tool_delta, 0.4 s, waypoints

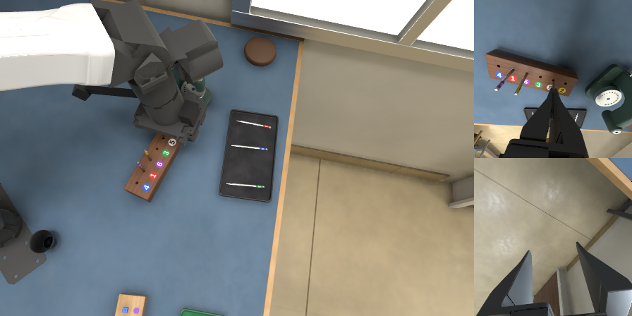R 264 493 -181, 0 100 3, -55 -2 84, 75. L -99 540 237, 15 99 -5, 33 0 94, 4. Camera 1372, 8 94 32, 100 -8 0

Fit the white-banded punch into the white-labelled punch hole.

R500500500 L501500506502501499496
